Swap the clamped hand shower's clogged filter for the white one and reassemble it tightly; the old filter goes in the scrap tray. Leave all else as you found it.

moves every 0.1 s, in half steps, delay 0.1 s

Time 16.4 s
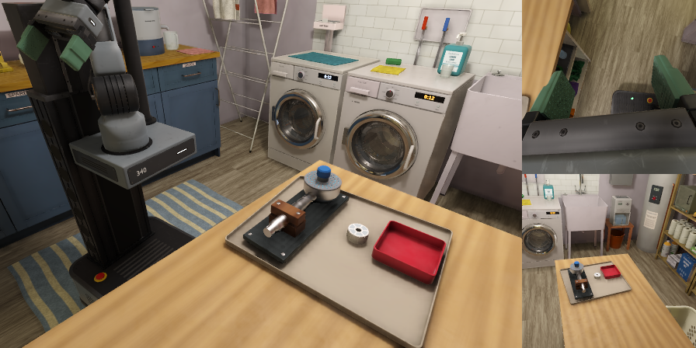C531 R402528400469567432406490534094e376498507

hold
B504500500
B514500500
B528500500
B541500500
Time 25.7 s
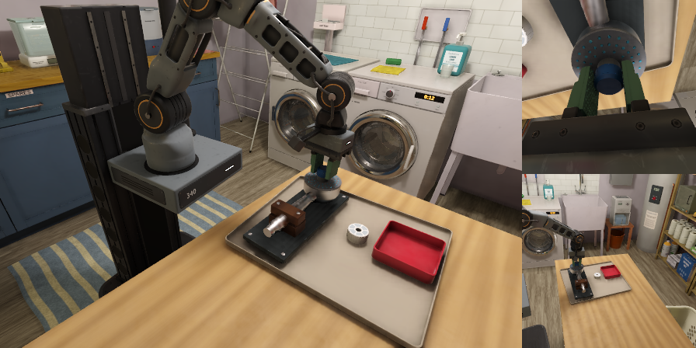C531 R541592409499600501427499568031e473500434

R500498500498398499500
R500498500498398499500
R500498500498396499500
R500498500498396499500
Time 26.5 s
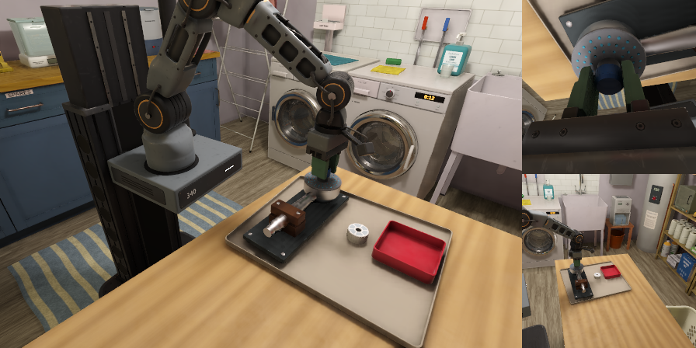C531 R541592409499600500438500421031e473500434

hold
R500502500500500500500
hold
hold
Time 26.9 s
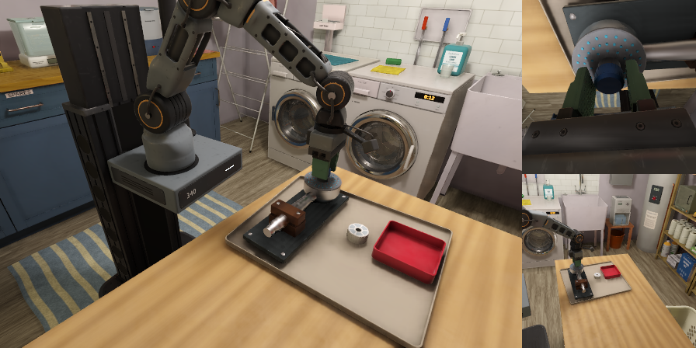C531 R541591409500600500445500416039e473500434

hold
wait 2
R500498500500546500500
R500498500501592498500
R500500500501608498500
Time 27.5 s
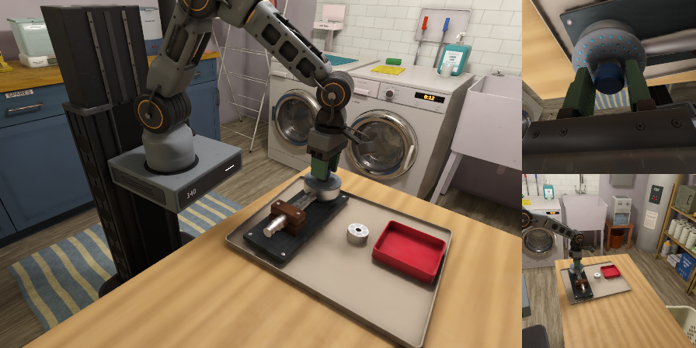C531 R541591409500600500427500432039e473500434

R500500500500610500500
R500500500500610500500
R499500502500610500500
R500500500500610500500
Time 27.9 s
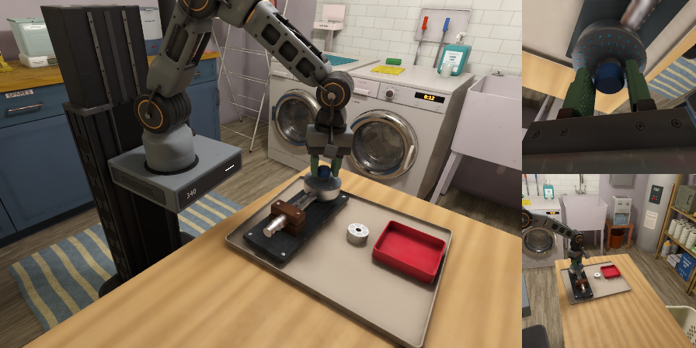C531 R541591409500600500400500508039e473500434

R500500500500608500500
R500500500501608498500
R500500500500610497500
R500500500500610500500
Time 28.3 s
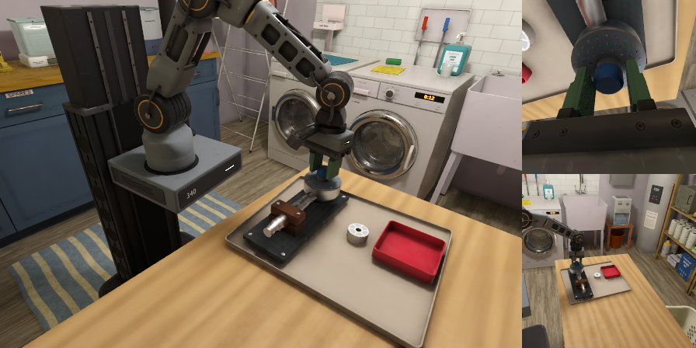C531 R541591409500600500439500579039e473500434

R500500500500610500500
R500500500500610500500
R500500500501608498500
R500500500501608498500
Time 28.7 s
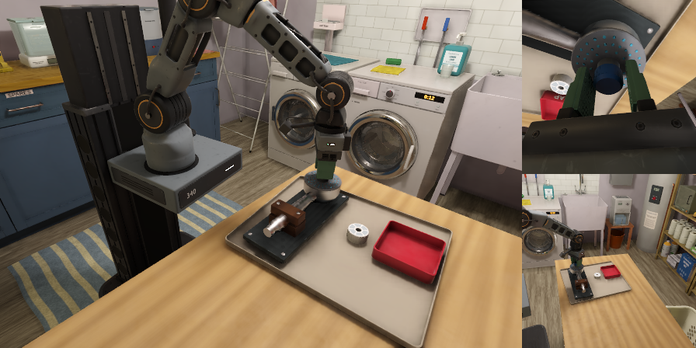C531 R541591409500600500518500598039e473500434

R498500499500610500500
R500500500500610500500
R500500500501610498500
R500500500501610498500
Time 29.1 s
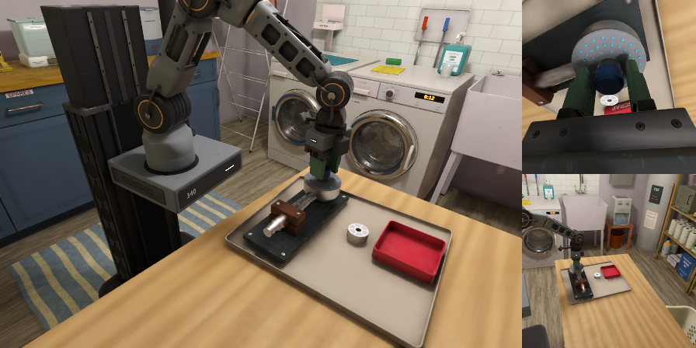C531 R541591409500600500585500552039e473500434

R500498500500610500500
R500500500500608500500
R500500500500608500500
R500500500501610498500
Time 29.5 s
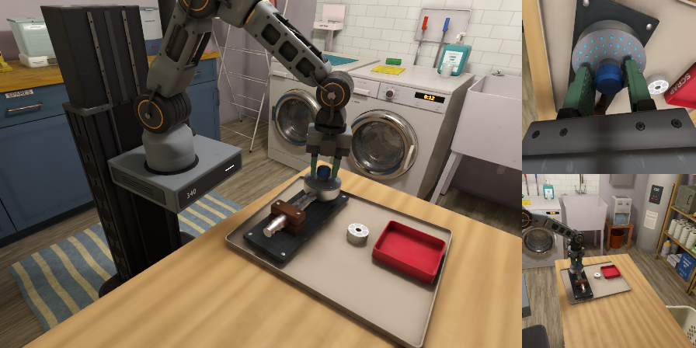C531 R541591409500600500596500472039e473500434

R500500500501602498500
R500500500500564500500
hold
R500500500
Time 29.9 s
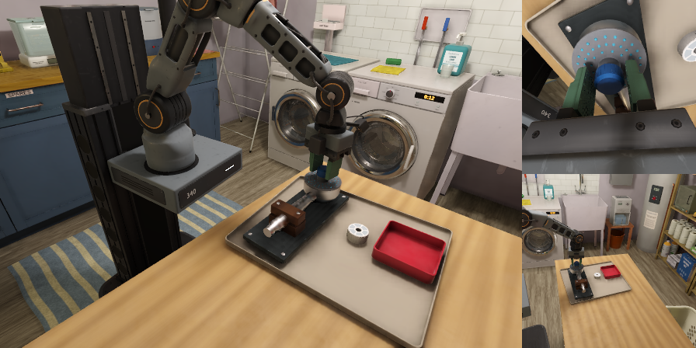C531 R541591409500600500565500424039e473500434

R498500499500500500489
hold
hold
hold
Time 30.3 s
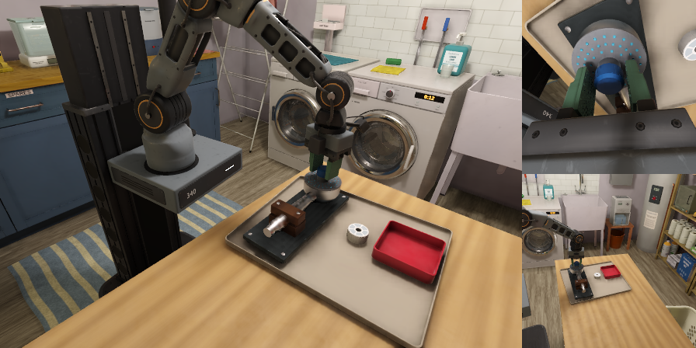C531 R541591409500600500563500423039e473500434

hold
hold
R500500500500492500500
R500500500500454500495
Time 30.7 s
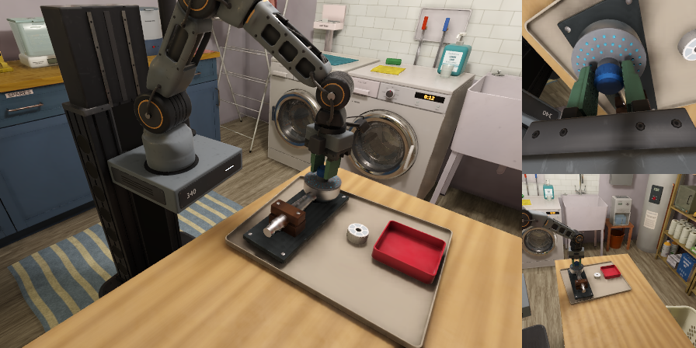C531 R541591409500600500564500423031e473500434

R500498500500412500500
R500498500500394500500
R500498500499390502500
R500498500499390502500
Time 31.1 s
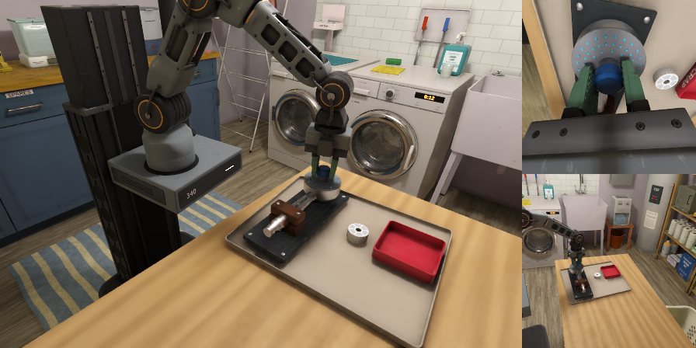C531 R541591409500600500597500478031e473500434

R499498502499390502500
R499498502499390502500
R499498502499390502500
R499498502499392502500
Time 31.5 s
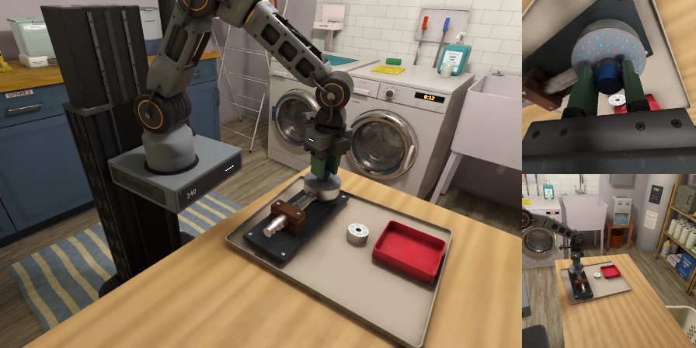C531 R541591409500600501582499558031e473500434

R500498500499392502500
R500498500497390500500
R500498500497390500500
R500498500497390500500
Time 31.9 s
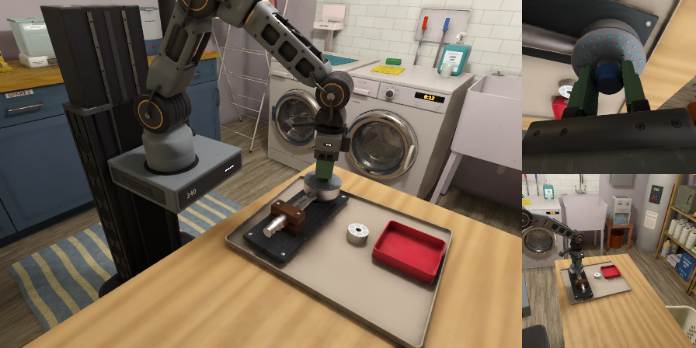C531 R541591409500600501523499597031e473500434

R500498500497390500500
R500498500497390500500
R500498500497390500500
R500498500497390500500
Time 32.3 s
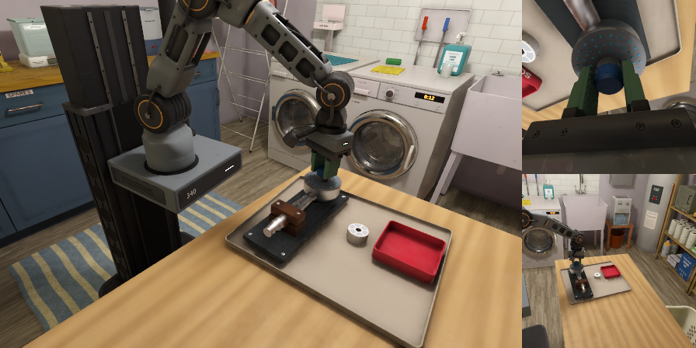C531 R541591409500600501434499576031e473500434

R500498500496390499500
R500498500497390497500
R500498500498392499500
R500498500498392499500
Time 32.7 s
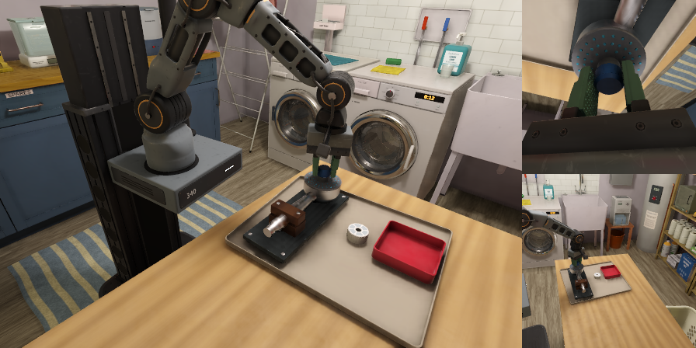C531 R541591409499600501400499502031e473500434

R500498500498390499500
R500498500498390499500
R500498500498398499510
R500498500500436500507
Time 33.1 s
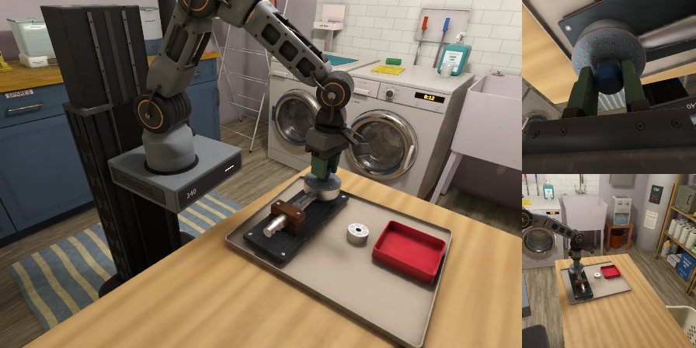C531 R541591409500600500431500428031e473500434

hold
hold
hold
hold
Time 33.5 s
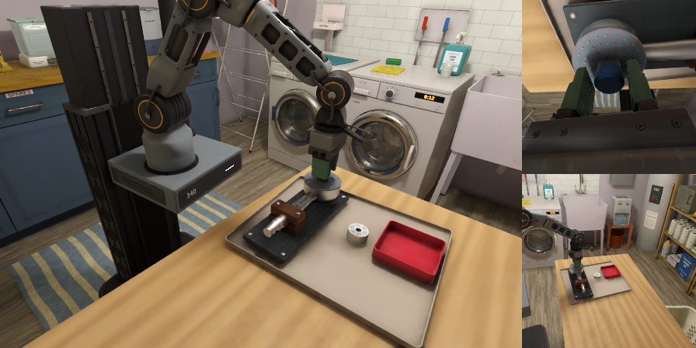C531 R541591409500600500445500416038e473500434

hold
hold
R500500500500544500500
R500500500500590500500
R500500500498606499500
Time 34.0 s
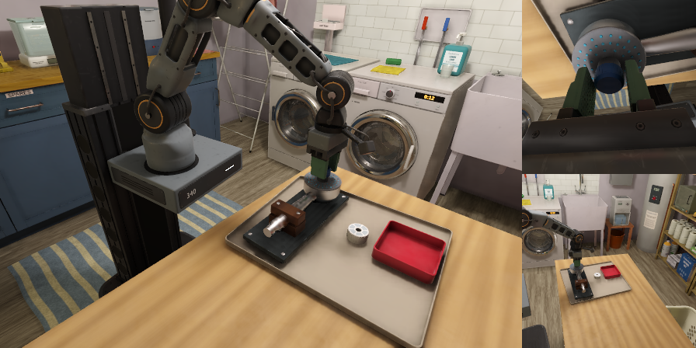C531 R541591409500600500427500431038e473500434

R500500500500606497500
R500500500501606498500
R500500500500606500500
R500502500500608500500
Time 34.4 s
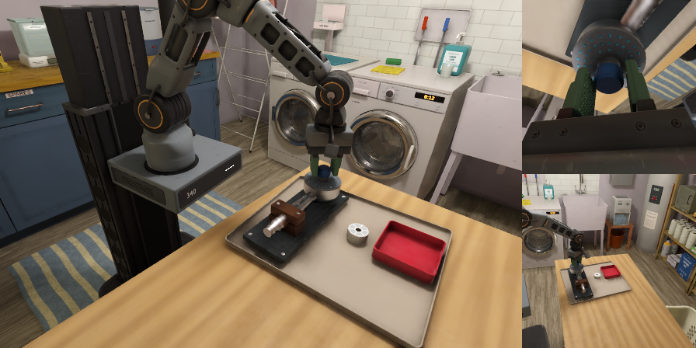C531 R541591409500600500400500505038e473500434

R500500500501608498500
R500500500501606498500
R500500500500606500500
R500500500500606500500
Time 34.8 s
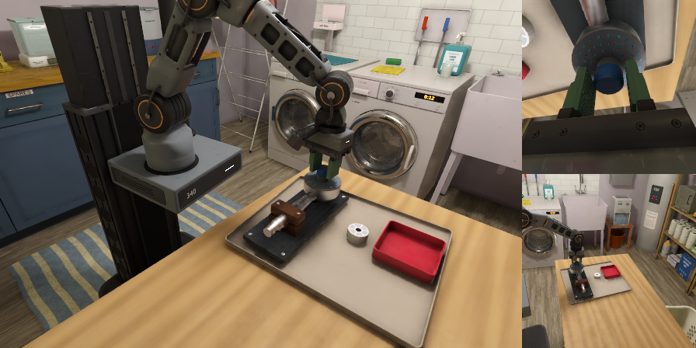C531 R541591409500600500428500570038e473500434

R500500500501606498500
R500500500501608498500
R500500500500606500500
R500500500500606500500
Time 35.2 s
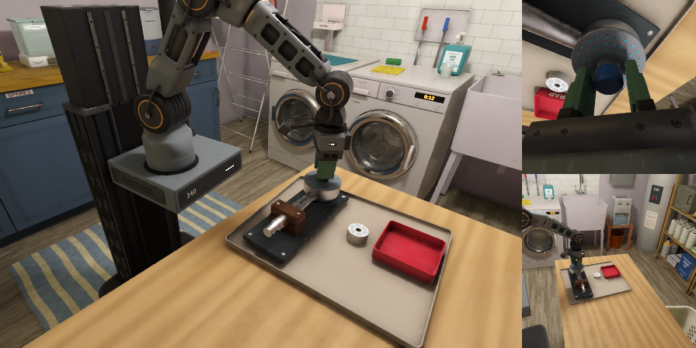C531 R541591409500600500512500599038e473500434

R500500500501606498500
R500500500501608498500
R500500500500608500500
R500500500500606500500
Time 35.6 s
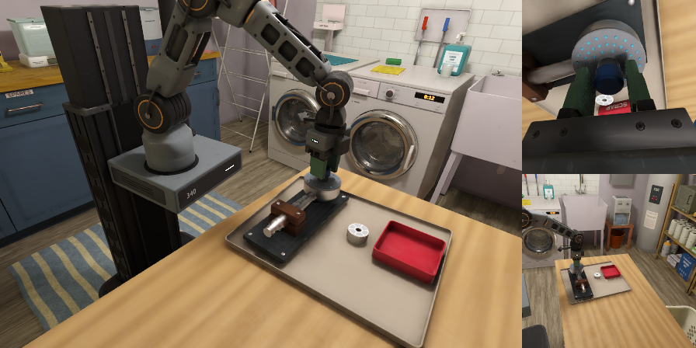C531 R541591409500600500580500559038e473500434

R500500500501606498500
R498500499501606498500
R500500500500600500500
R500500500500562500500
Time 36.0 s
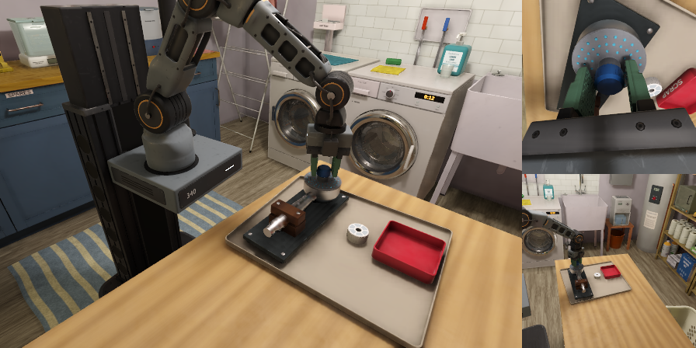C531 R541591409500600500600500493038e473500434

hold
hold
R500500500500500500490
hold
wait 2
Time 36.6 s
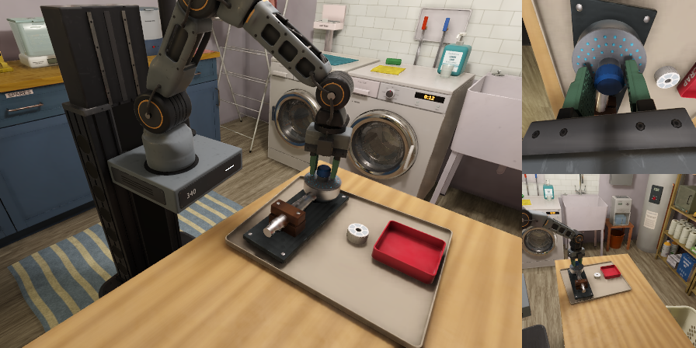C531 R541591409500600500594500466038e473500434

hold
hold
R500500500500492500495
R500500500500454500500
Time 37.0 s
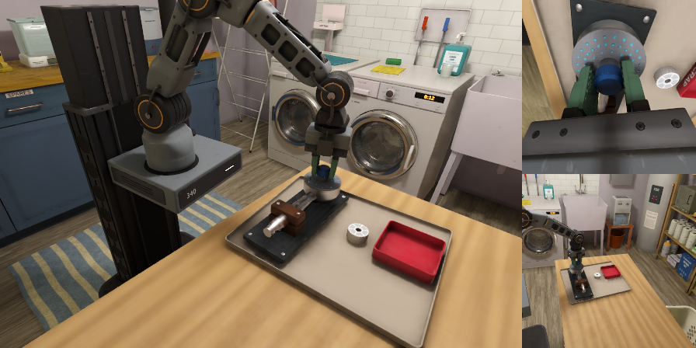C531 R541591409500600500594500466031e473500434

R500500500500414500500
R500500500499398502500
R500500500499394502500
R500500500499392502500
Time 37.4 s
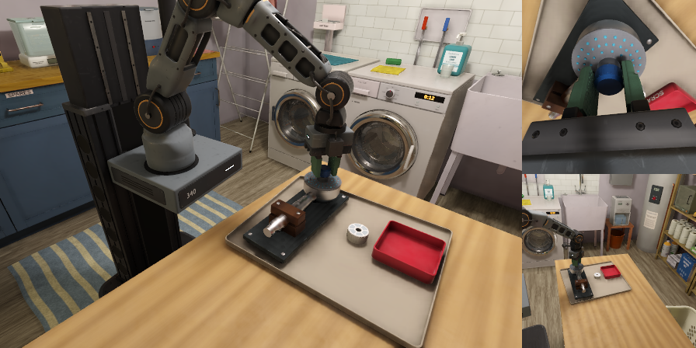C531 R541591409500600500596500529031e473500434

R500500500499394502500
R500500500499394502500
R500500500499394502500
R500500500497392500500
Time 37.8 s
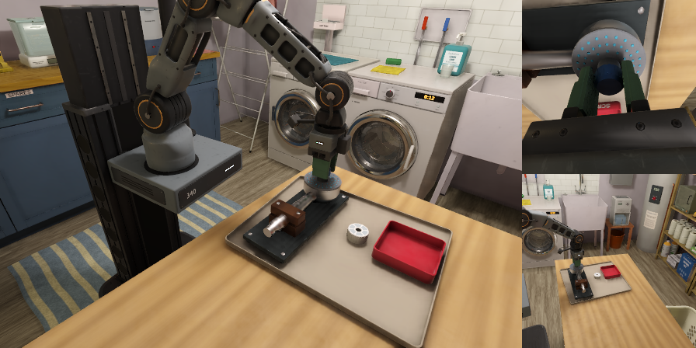C531 R541591409500600501545499589031e473500434

R500500500497392500500
R500500500497394500500
R500500500497394500500
R500500500497392500500
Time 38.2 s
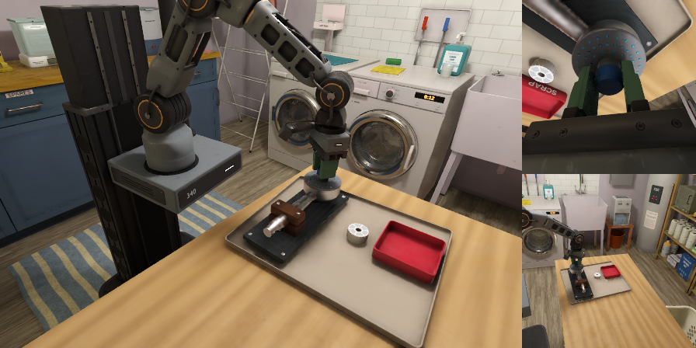C531 R541591409500600501476499597031e473500434

R500500500497392500500
R502500501497392500500
R502500501498392499500
R502500501498394499500
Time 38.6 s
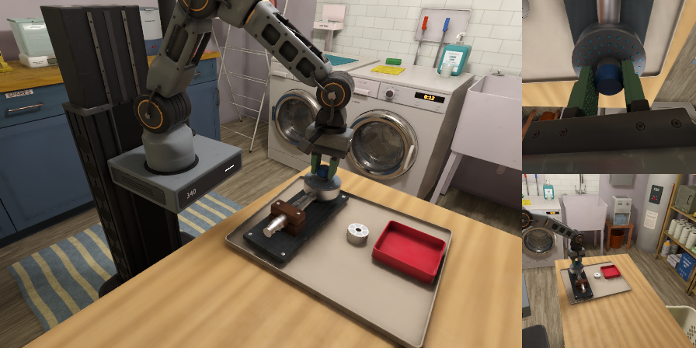C531 R541591409499600501408499539031e473500434

R502500501498394499500
R500500500498394499500
R499500502498394499500
R499500502500392500500
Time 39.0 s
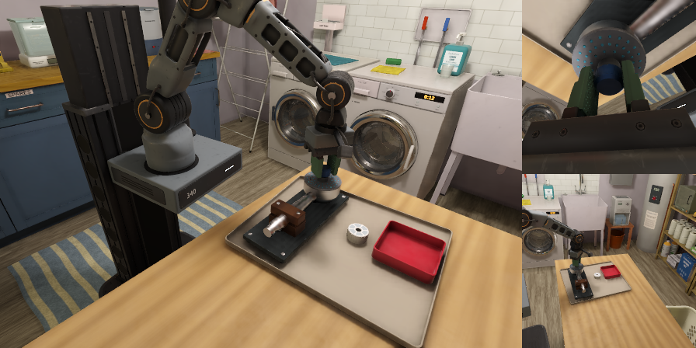C531 R541591409500600500408500460031e473500434

R499500502500400500510
R499500502500438500508
hold
hold
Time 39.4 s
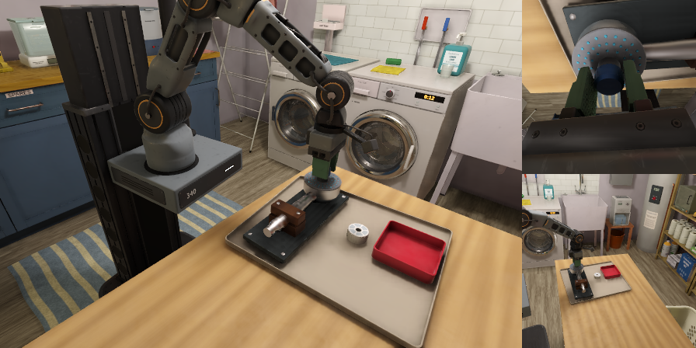C531 R541591409500600500446500416039e473500434

hold
hold
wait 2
R500498500500546500500
R500498500500590500500
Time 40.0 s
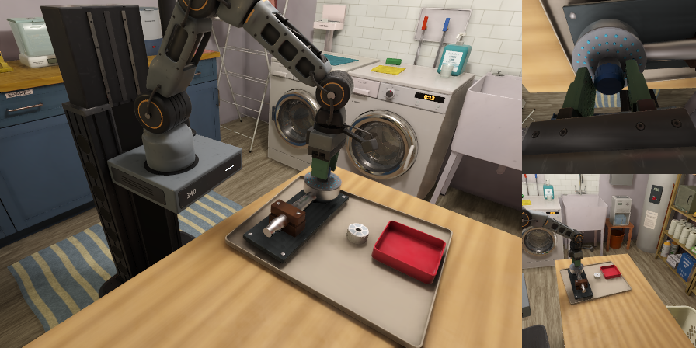C531 R541591409500600500441500419039e473500434

R500500500500606500500
R500502500500608500500
R500500500501608498500
R500500500501608498500
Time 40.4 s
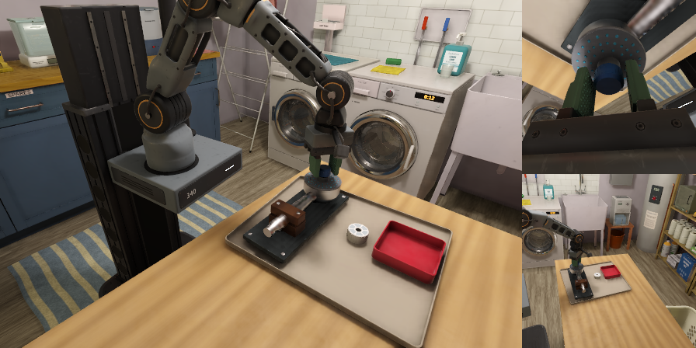C531 R541591409500600500401500486039e473500434

R500500500500608500500
R501500498500606500500
R500500500500606500500
R500500500500608500500
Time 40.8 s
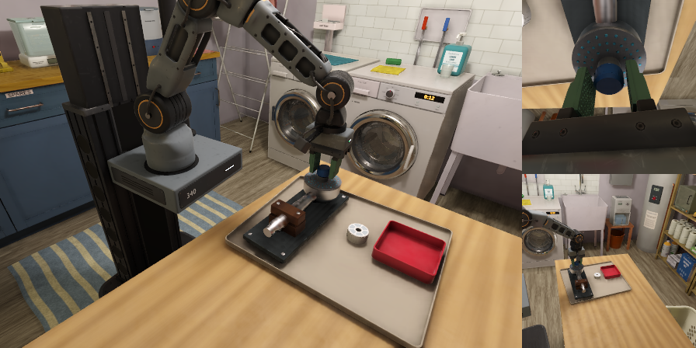C531 R541591409500600500422500563039e473500434

R500500500500608500500
R500500500501608498500
R500500500501608498500
R500500500500608500500
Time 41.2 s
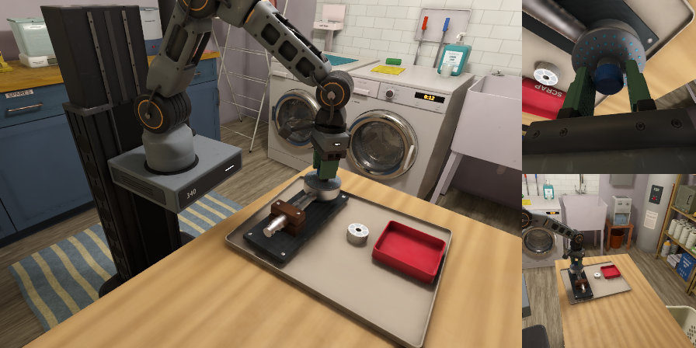C531 R541591409500600500493500600039e473500434

R500500500500606500500
R500500500500606500500
R500498500500608500500
R500500500501608498500
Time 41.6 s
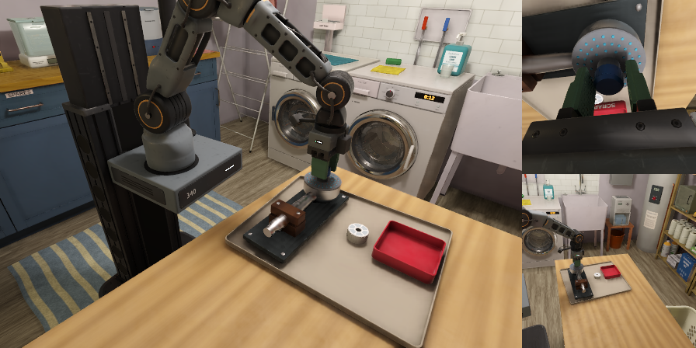C531 R541591409500600500568500573039e473500434

R500500500501606498500
R498500499500606500500
R500500500500608500500
R500500500500608500500
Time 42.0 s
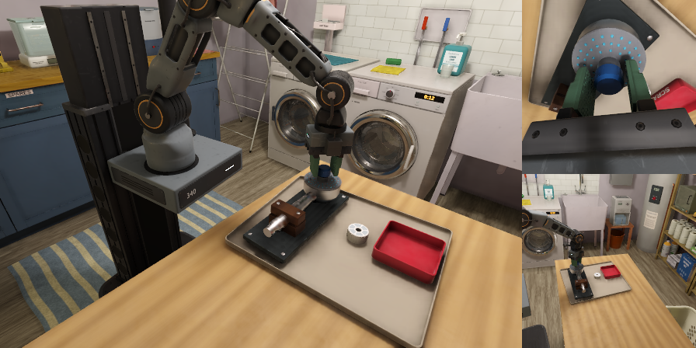C531 R541591409500600500599500511039e473500434

R500500500500608500500
R500500500498600499500
R500500500498562499500
R500500500501522498500
